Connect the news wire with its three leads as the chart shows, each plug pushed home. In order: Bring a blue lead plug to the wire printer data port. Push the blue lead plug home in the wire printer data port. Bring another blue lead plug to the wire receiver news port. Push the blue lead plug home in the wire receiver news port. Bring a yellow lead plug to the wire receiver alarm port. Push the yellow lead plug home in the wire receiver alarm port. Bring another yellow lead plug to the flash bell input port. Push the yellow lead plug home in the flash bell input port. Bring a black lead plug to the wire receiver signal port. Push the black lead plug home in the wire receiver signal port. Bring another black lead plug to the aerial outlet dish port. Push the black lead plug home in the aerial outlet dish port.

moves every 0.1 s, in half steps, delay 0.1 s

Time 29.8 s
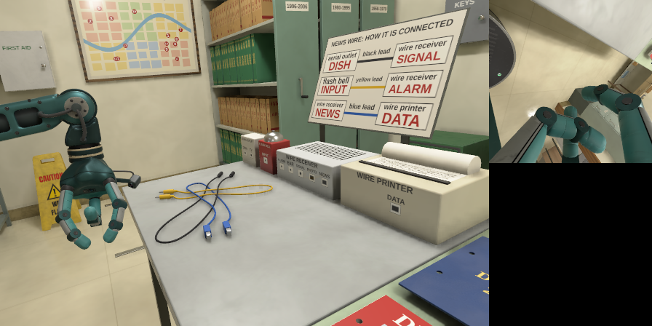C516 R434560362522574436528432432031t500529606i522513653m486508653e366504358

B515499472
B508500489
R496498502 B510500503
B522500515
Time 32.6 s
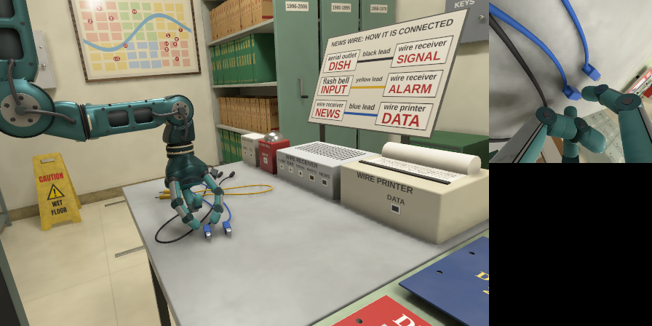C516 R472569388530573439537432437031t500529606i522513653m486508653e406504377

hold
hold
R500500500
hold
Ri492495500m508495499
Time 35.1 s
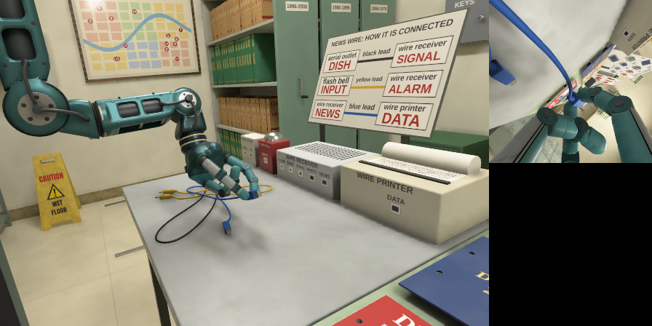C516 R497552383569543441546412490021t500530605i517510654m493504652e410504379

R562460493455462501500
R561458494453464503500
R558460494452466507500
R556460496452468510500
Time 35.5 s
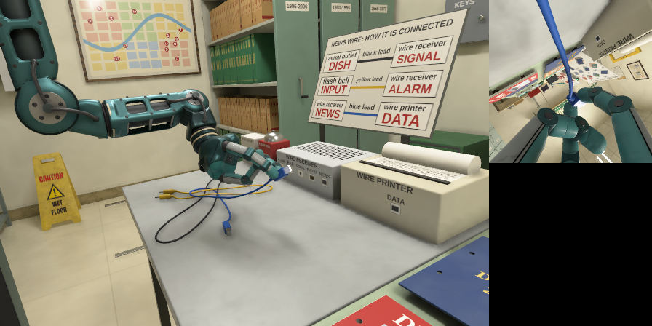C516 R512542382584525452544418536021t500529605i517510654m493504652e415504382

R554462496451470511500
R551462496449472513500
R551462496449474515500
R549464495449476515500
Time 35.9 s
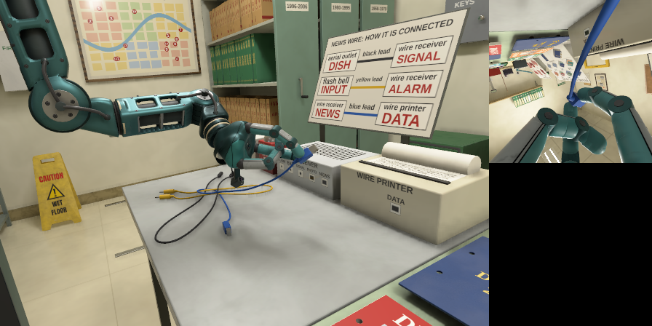C516 R521534381591518462541437566021t500530605i517510654m493504652e418504384

R547464495448480517500
R545466496448482520500
R544466495448486520500
R542466493447486521500
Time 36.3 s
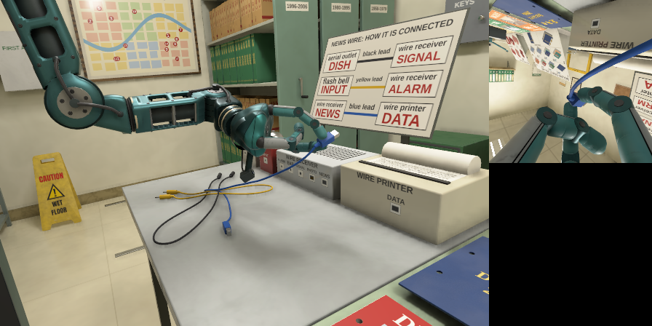C516 R532526381593518469535476591021t500530605i517510654m493504652e425503387

R541466492448490522500
R541466492448492522500
R538470492451494522500
R531474494457496519500
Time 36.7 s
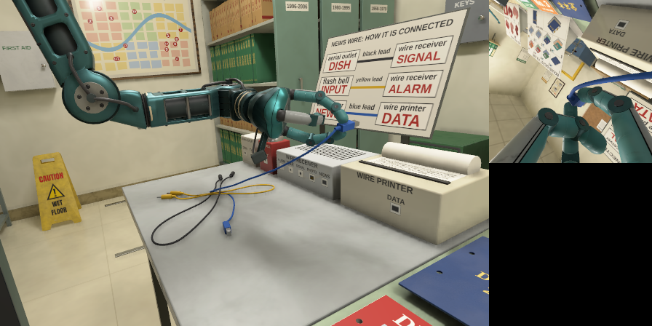C516 R540521379592521468530511595021t500530605i517510654m493504652e430502388

R520484497473498511500
R507494498
hold
hold
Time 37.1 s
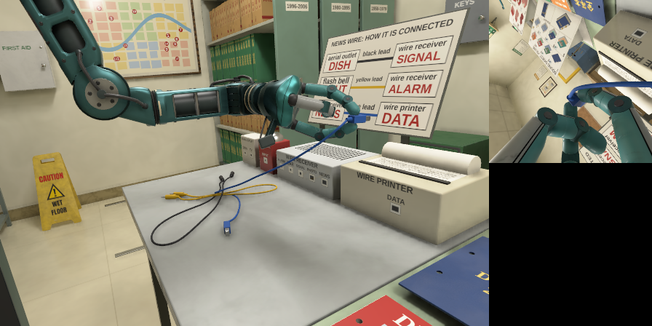C516 R543518378591523466527528592021t500530605i517510654m493504652e435501390

hold
hold
hold
hold
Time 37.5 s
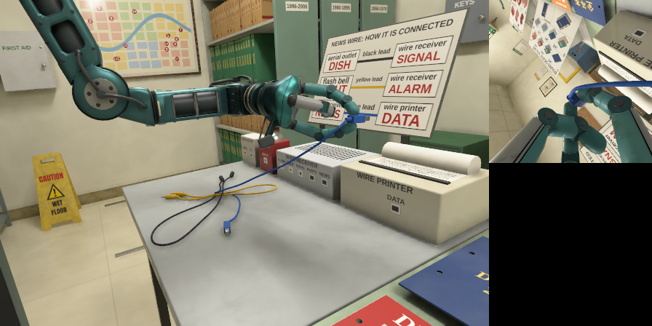C516 R543518378591522466527528592021t500529605i517510654m493504652e435501390

hold
hold
R500504500
R500516500e500516500
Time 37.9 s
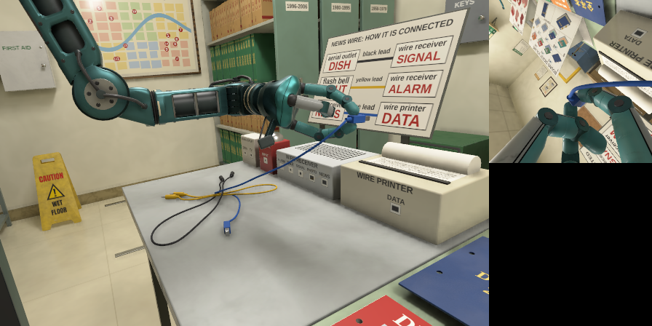C516 R543518378591522466528528592021t500530605i517510654m493504652e435501390

R500530500e499534499
R500544500e499546499
R500552500e500546500
R500554500e501544501
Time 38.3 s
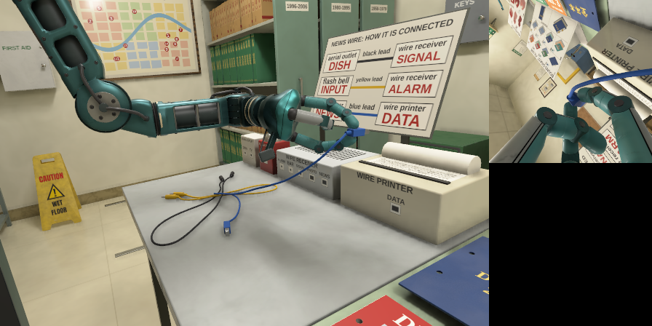C516 R543525378591523466527528592021t500530605i517510654m493504652e434506390

R500550500e500544500
R500546500e500544500
R500542500e500544500
R500542500e500544500
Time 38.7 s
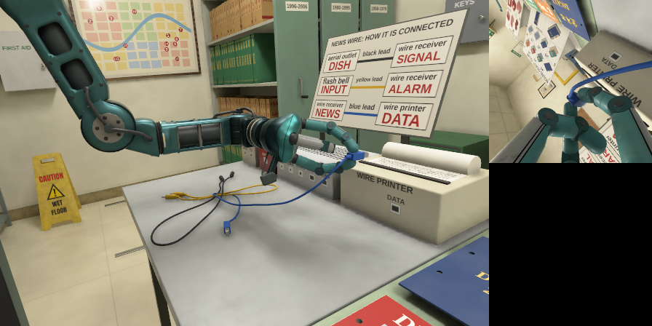C516 R543536378591522466528528592021t500530605i517510654m493504652e435518390

R500544500e500544500
R500544500e500544500
R500542500e500544500
R500542500e500544500
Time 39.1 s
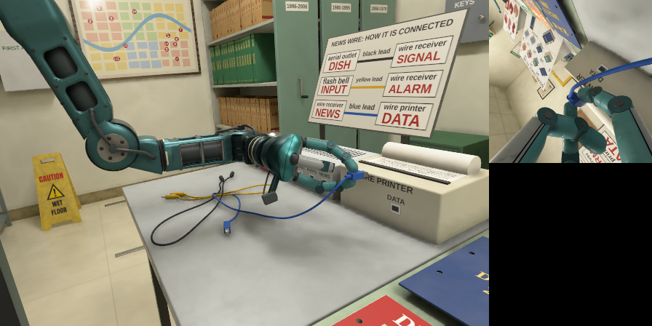C516 R543545378591522466528528592021t500530605i517510654m493504652e435527390

R500544500e500544500
R500542500e499544499
R500532500e499544499
R500518500e499532499
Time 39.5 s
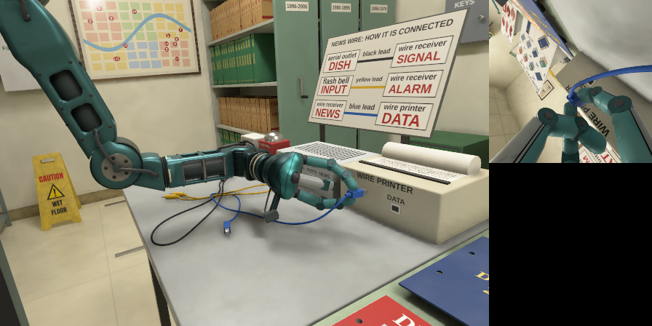C516 R543554378591522466527528592021t500529605i517510654m493504652e435536390

hold
hold
hold
hold
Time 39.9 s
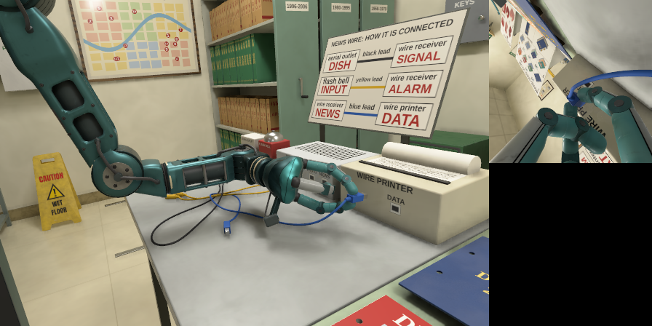C516 R543554378591522466528528592021t500530605i517510654m493504652e434537390

hold
R510508484496500502500
R518516467493500502500
R522522457493500502500
R522522460494500500500
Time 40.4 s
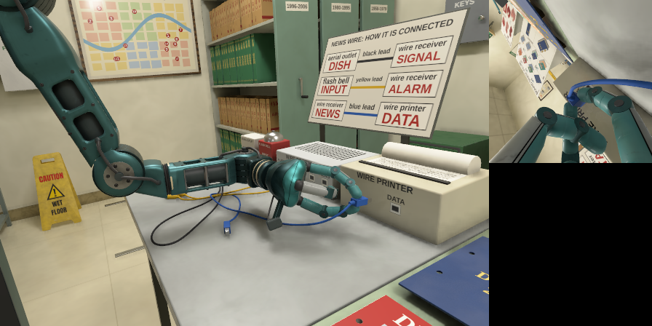C516 R545556375591522465527530591021t500530605i517510654m493504652e436537389

R518516467494500500500
R514512474494500500500
R508508486
hold
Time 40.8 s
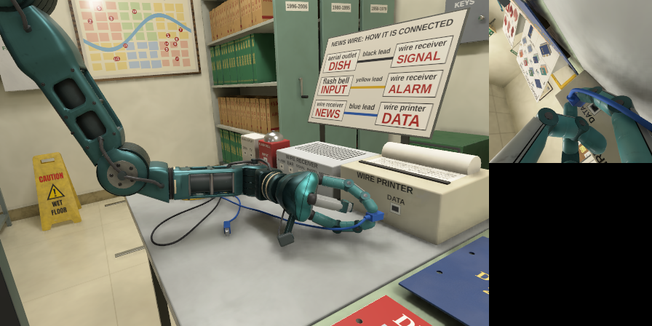C516 R549560368591521464527534590021t500530605i517510654m493504652e440536388

R500500500
hold
hold
hold
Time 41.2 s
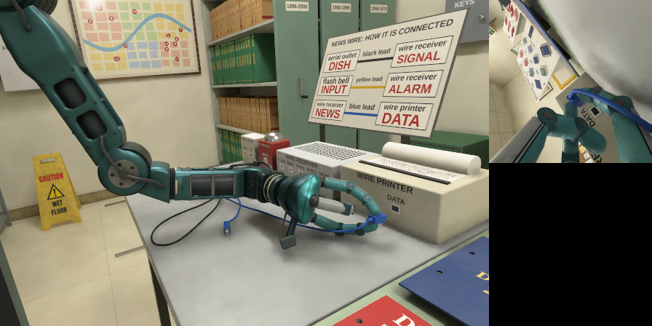C516 R549560367591521464527534590021t500530605i517510654m493504652e440536388

hold
R506500514500500497500
R511502529
R515504536498500496500
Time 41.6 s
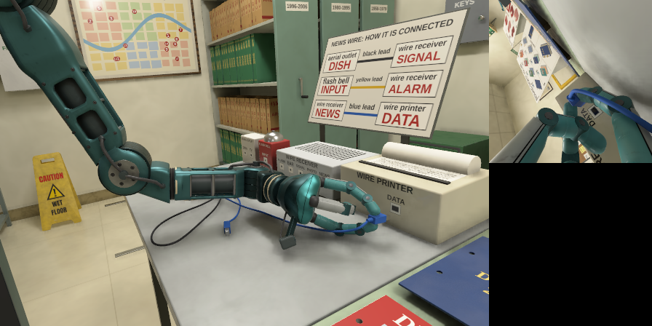C516 R549560368591520464528534590021t500529605i517510654m493504652e440536388

R514504532
R512502520
R513500510
R528500505
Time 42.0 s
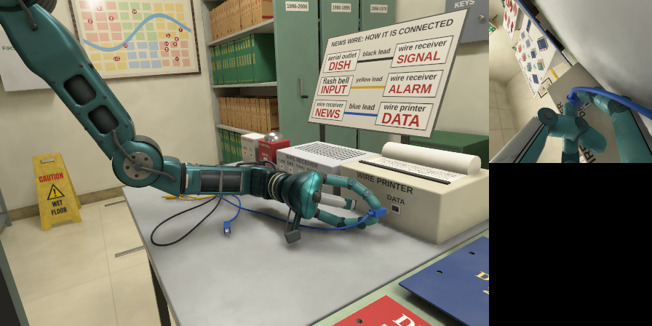C516 R552560375592518464528534590021t500530605i517510654m493504652e446533392

R544500509
R537500510
R517500511
Rt500500502i493496496m502499499
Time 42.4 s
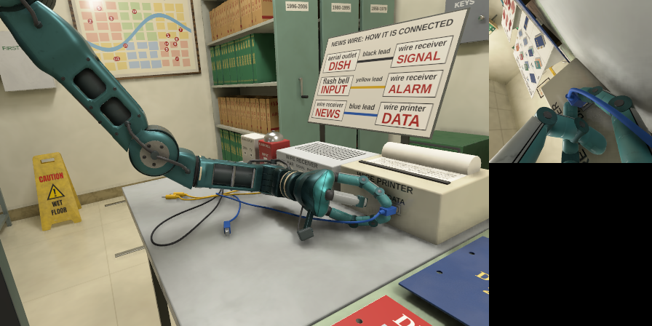C516 R558560376591518464529534589021t500530605i518510655m495503650e453529394

R504500504t500499498i492495495m502499498
Ri490494495m503498498
Ri486492494
R501500501i485491493m504498498
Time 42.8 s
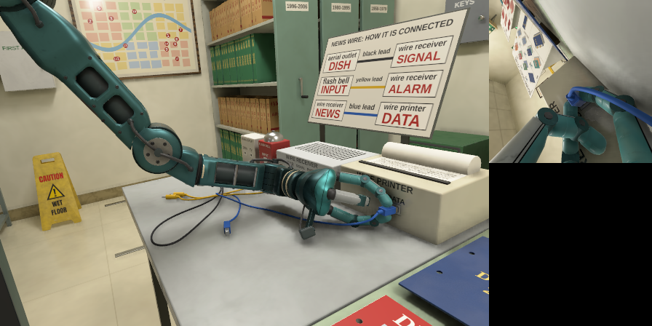C516 R559560377591518464529534589021t500529604i519511654m495503650e454529394

R494500497m505497498
R484500493
R477500489
R476498488
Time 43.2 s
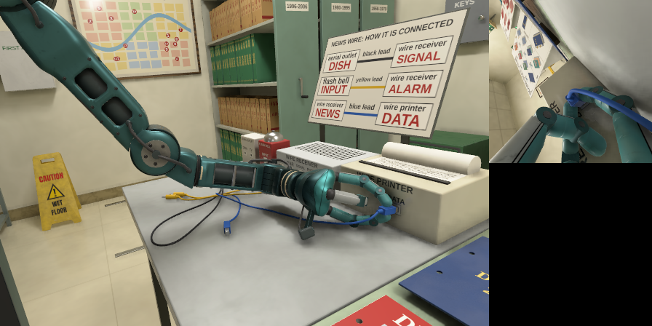C516 R557560376592518464528534590021t500528603i518510654m494503651e450531393

R486498492
hold
R500500500
hold
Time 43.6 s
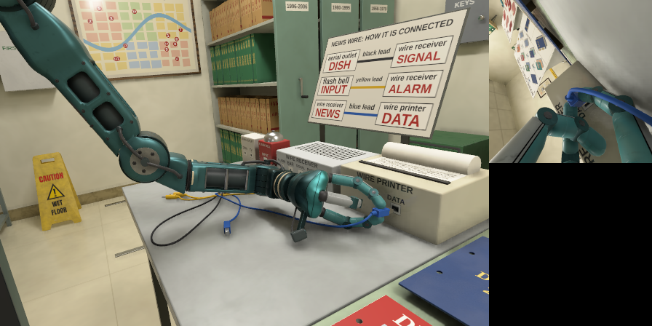C516 R554560375592518464528534590020t500528603i517510654m494503651e448532392

hold
R497500500496494499500
R496502502494488500500
hold
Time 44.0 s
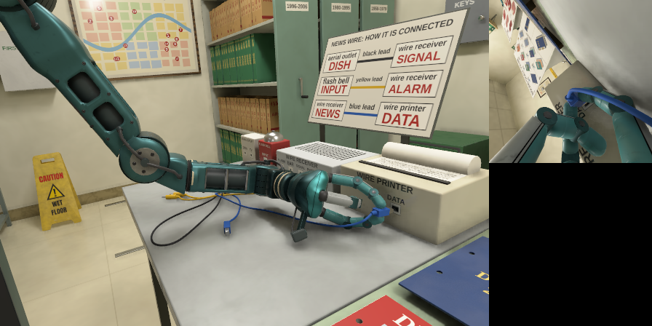C516 R554560375592518465527535590021t500528603i517510654m494503651e447532392

R503500503499496499500
R521500507
R538500509
R534498510
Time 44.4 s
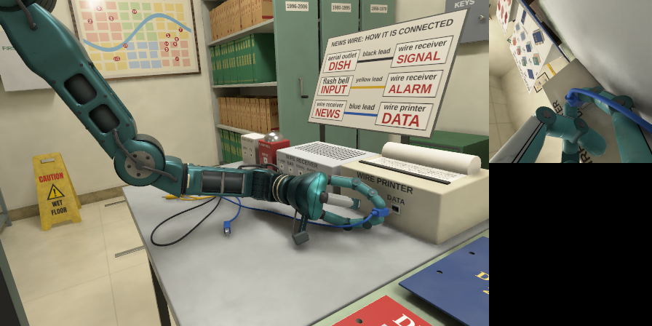C516 R555561375594517469523537590021t500528603i517510654m494503651e447533391

R516500510
Rt500500499i493496497m503498498
Ri490494495m504498497
R509500505i487492493m505497496
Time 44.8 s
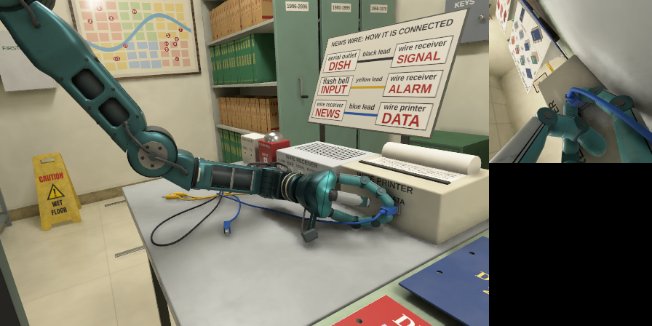C516 R559560376593517468524537590020t500528603i518510654m495503651e452530393

Rt500500501i485491493m506497496
Rm507496497
Rt500501502m508496496
hold
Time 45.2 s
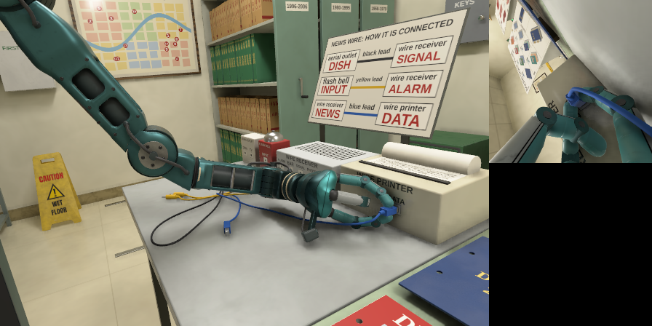C516 R559560376593517468524537590020t500529603i518511654m495503650e452530393

hold
hold
hold
hold
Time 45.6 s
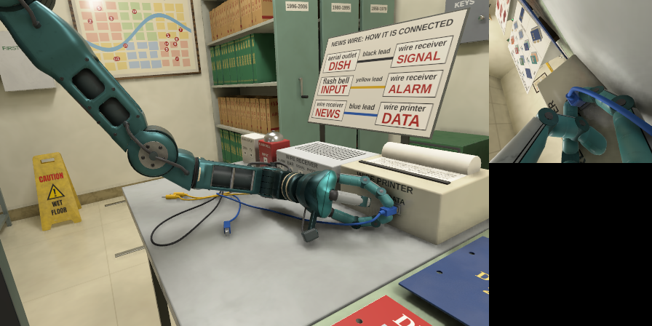C516 R559560376593517468524537590021t500529605i518511654m495503650e452530393

hold
Rt500499499i499500500m493504500
Rt500499500
Rm493504500
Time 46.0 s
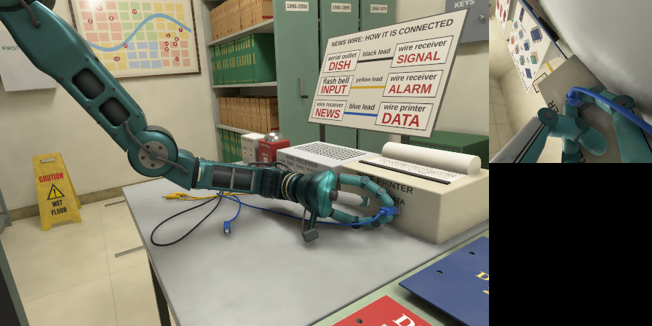C516 R559560376593517468524537590021t500529604i518511654m495503650e452530393

Rt500500501m493504500
Rt500501501i498499498m491505501
Rt500501502i497498498m490506502
Ri496498498m487508505
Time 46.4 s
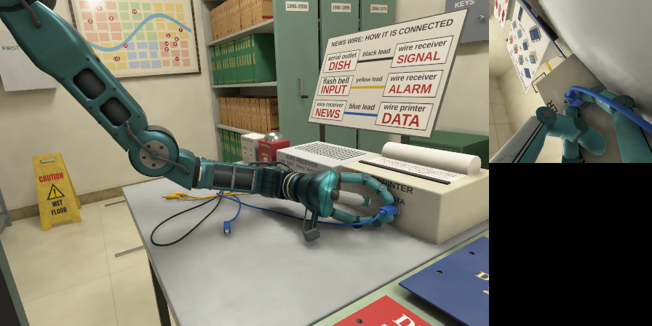C516 R560560377593517469523537590025t500529605i519511655m490506648e453530393

Ri495497497m485509506
hold
Ri495497496m485509505
Ri499499499m485509505
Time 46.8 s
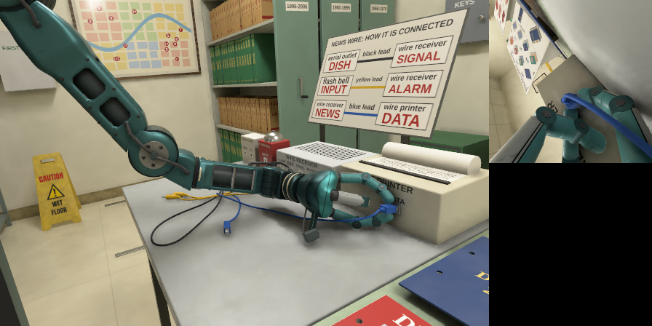C516 R559561376593517469524536590026t500530606i516509653m487508649e452530393

Ri502501501m485509505
Ri506503504m485509505
Ri507504504m484509505
Ri509505504
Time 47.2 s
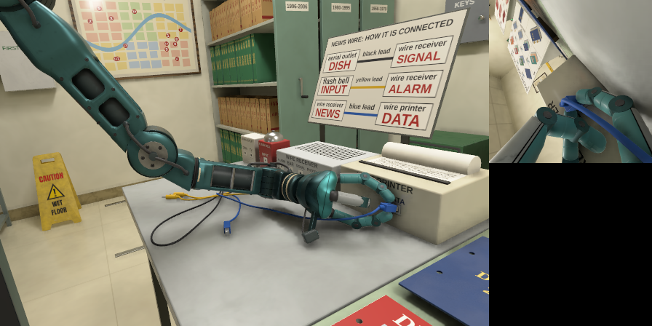C516 R559561376593517469524536590028t500530606i517510654m485509651e452530393

Ri508505503
Ri506504501
Ri503502499
Ri501501498
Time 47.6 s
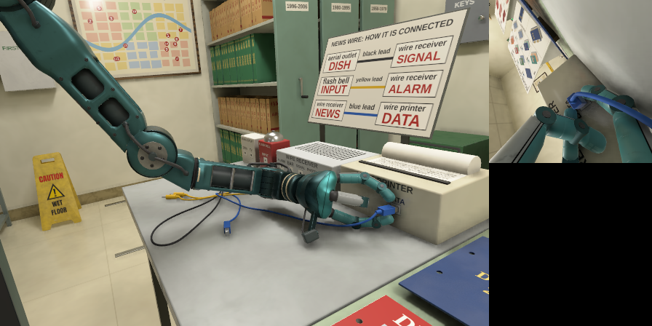C516 R559560376594517469524536590032t500530606i522513656m484509651e452530393

R504500507i500500498
R499502501i498499497
R490504496501500501500i497498497m486508503
R483504492i496498497
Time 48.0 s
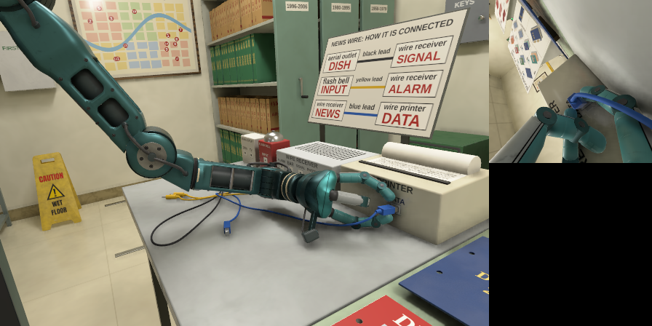C516 R559560376594517469523536590032t500530606i519511654m482511652e450531392

R480504489506504503500i497498499m491505502
R478508488520508502500i500500502m499500500
R480510486535512503500m508496498
R486506492544516503500i502501503m510494497
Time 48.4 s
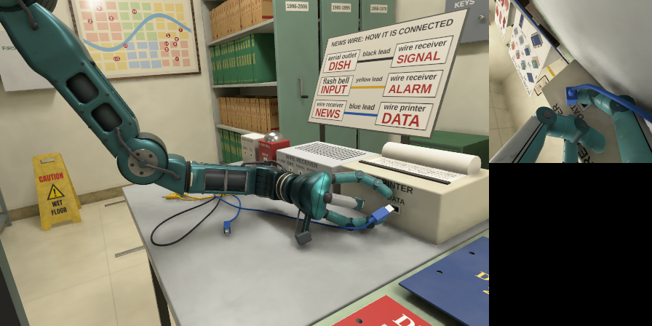C516 R555561374593520468525530592037t500530606i515509652m472516654e447533391

R493504496548518504500i505503503
R497504503548516504500i504502500m504498499
R500502503548516504500m501499500
R503500503547518503500i501501498
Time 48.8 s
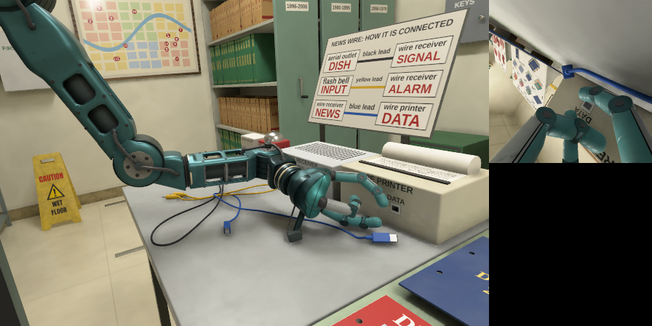C516 R553562373588534467535501594033t500530606i519511655m481511652e446533390

R501498501548518502500
R500498500550516503500i501500499m500500501
R500498500545514505500
R501496501527510504500
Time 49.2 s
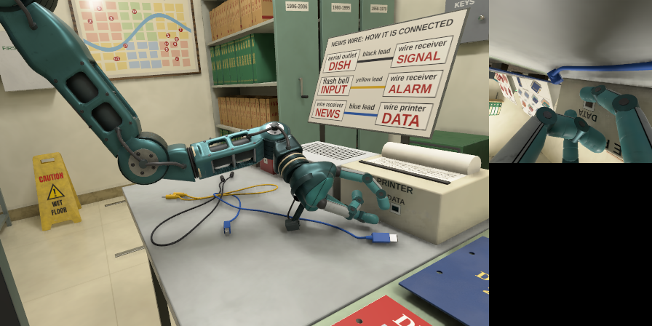C516 R553563373583548472547467582033t500530606i520512653m481511652e450532389

hold
hold
hold
Ri505503500m502499500
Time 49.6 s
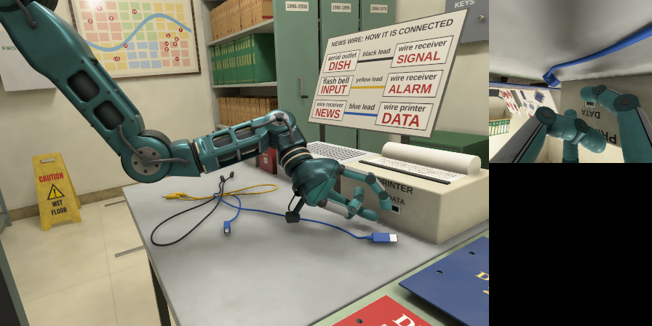C516 R553563374581551473550462578034t500530606i520512653m481511653e451531389

hold
hold
hold
hold
hold
